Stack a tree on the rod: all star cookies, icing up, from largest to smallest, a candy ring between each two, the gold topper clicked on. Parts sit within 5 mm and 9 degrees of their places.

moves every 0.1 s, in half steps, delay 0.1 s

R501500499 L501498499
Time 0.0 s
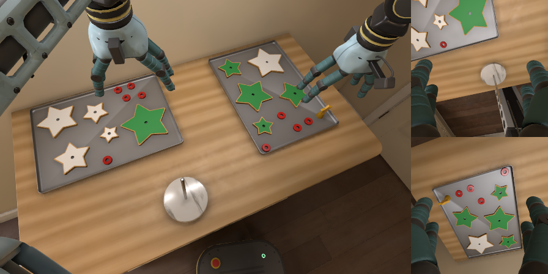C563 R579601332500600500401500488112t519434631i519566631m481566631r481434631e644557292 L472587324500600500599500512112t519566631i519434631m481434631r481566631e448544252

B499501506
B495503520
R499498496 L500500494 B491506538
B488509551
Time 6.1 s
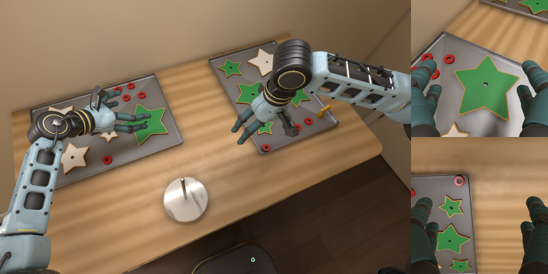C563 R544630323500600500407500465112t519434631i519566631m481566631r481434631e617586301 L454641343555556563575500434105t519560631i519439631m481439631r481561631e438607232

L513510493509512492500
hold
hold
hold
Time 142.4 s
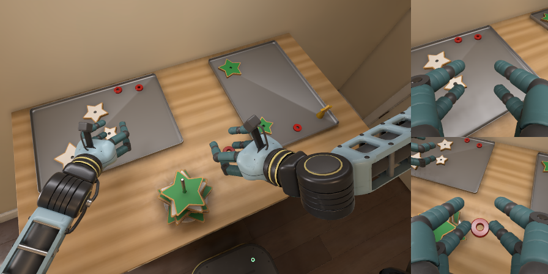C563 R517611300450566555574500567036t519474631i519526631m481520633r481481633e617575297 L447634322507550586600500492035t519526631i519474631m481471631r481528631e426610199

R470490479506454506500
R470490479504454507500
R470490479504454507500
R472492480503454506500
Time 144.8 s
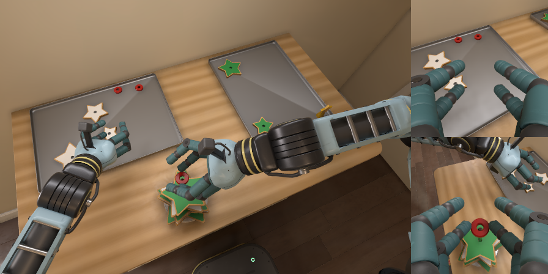C563 R493608283418557496495500600036t519474631i519526631m481520633r481481633e613588302 L447634322507550586600500492035t519526631i519474631m481471631r481528631e426610199

R501538499e503510503
R501558499e501520504
R504578499e503532506
R504588499
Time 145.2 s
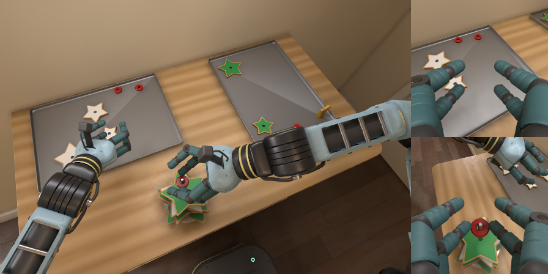C563 R493614283417556496495500600036t519474631i519526631m481520633r481481633e613589302 L447634322507550586600500492035t519526631i519474631m481471631r481528631e426610199

R504588499
R503580497
R503560497
R503540497
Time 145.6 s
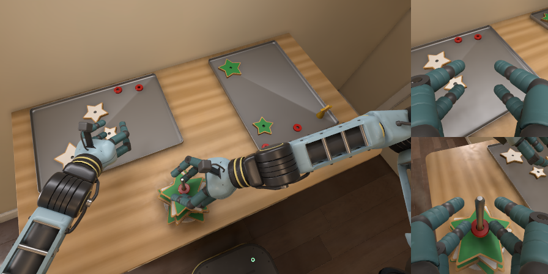C563 R493631284417556496495500600036t519474631i519526631m481520633r481481633e613597303 L447634322507550586600500492035t519526631i519474631m481471631r481528631e426610199

hold
R503508497
hold
hold
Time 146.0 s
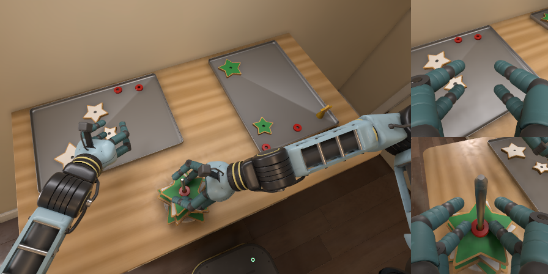C563 R493635283417556496495500600036t519474631i519526631m481520633r481481633e613600304 L447634322507550586600500492035t519526631i519474631m481471631r481528631e426610199

R503498500
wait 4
Rm500506500r500495500
hold
hold
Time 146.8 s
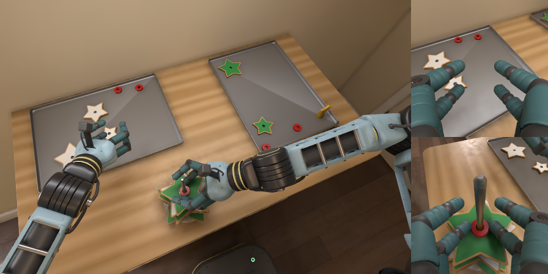C563 R493635284418556496495500600036t519474631i519526631m481521633r481480633e613600304 L447634322507550586600500492035t519526631i519474631m481471631r481528631e426610199

Rm500504499r500496499
Rm500502499r500497499
Rr500497499
Rm500500499r500498499
